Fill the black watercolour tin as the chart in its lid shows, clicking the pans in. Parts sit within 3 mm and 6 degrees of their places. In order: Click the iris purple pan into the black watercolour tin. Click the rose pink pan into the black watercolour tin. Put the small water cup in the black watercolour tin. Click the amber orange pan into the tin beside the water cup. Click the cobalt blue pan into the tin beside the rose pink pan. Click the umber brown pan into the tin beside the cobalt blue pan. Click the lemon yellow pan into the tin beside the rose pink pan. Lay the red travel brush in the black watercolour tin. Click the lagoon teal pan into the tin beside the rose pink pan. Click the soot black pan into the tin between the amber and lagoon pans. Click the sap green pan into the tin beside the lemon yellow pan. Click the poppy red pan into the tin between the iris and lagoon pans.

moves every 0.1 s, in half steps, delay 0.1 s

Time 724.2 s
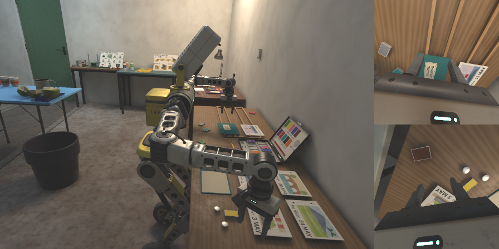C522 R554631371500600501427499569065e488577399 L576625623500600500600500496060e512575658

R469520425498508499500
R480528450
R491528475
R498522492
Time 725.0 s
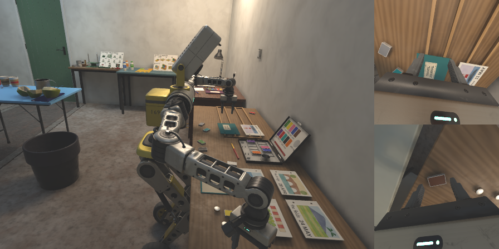C522 R549639359500600500430500571065e489576399 L576625623500600500600500496060e512575658

hold
hold
R500512500
R499524502
R499526502
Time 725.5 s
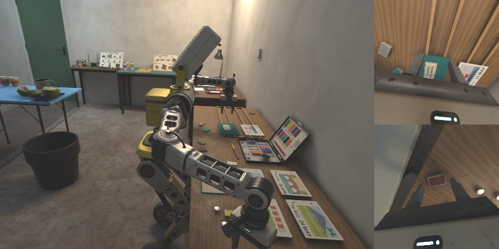C522 R549640359500600500430500571065e489576399 L576625623500600500600500496060e512575658

R499522502
R500514500
R500506500
R500502500
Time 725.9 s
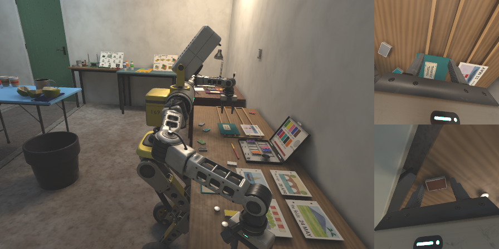C522 R549645359500600500430500571065e490577399 L576625623500600500600500496060e512575658

R500502500500500500465
hold
hold
hold
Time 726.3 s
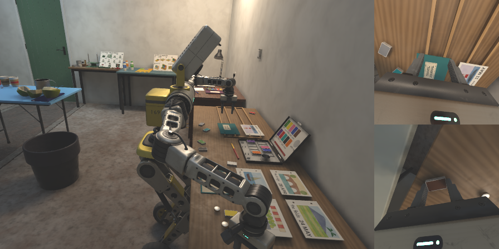C522 R549645359500600500430500571046e490577399 L576625623500600500600500496060e512575658

R500496500500500500490
R500476500500500500490
R502454505500500500490
R511436525500496500500
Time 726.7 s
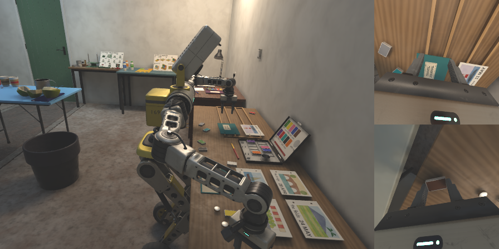C522 R549641359500600500430500571046e490577399 L576625623500600500600500496060e512575658

R523432549500492500500
R532450573500490500500
R538476588500490500500
R543494595502488501500
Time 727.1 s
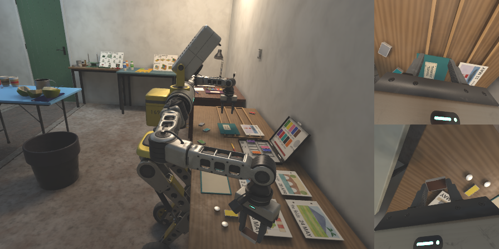C522 R555629374500600499425501566046e487576399 L576625623500600500600500496060e512575658

R544500598502488501500
R544502598502488501500
R545500596500486500500
R543500595501486498500
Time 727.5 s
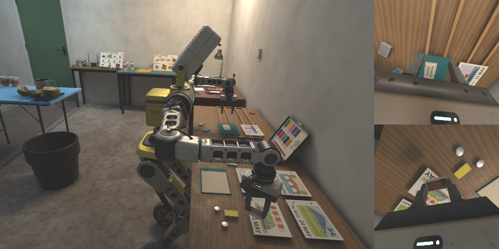C522 R565629396499600499419500558046e493575399 L576625623500600500600500496060e512575658

R542500597501486498500e545480502 Le501500498
R542500597502486501500
R545498596500486500500
R542502597502484501500
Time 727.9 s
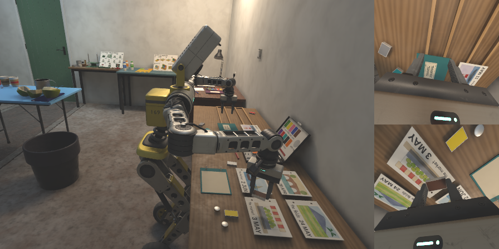C522 R574629417499600499413500549046e505570400 L576625623500600500600500496060e512575658

R545500596501484498500
R545500596501484498500
R543500595501484498500e575474530
R543500595502486501500
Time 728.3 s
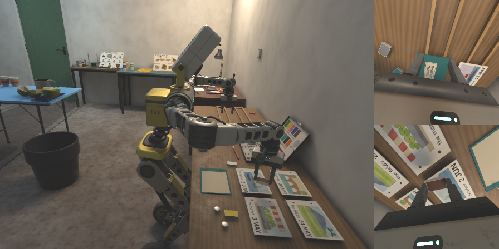C522 R584629438500600500408500538046e520565405 L576625623500600500600500496060e512575658

R543498595500486500500
R542500597501484498500
R542500597501484498500
R542500597502486501500
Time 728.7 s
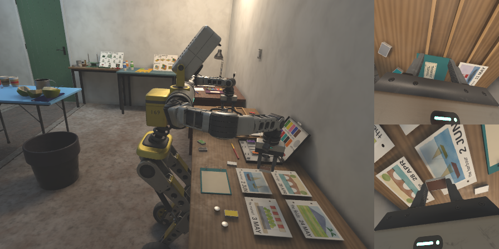C522 R593629459500600500404500527046e537562416 L576625623500600500600500496060e512575658

R545500596500486500500e570490567
R545500596501486498500e564492570
R542498597501486498500e559498574
R542500597500488500500e554504579
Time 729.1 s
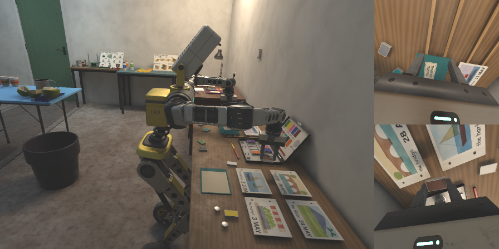C522 R603629481500600500401500517046e552561432 L576625623500600500600500496060e512575658

R543500595500488500500e552508587
R543500595501488498500e544506589
R541504594501488498500
R540512589501490498500
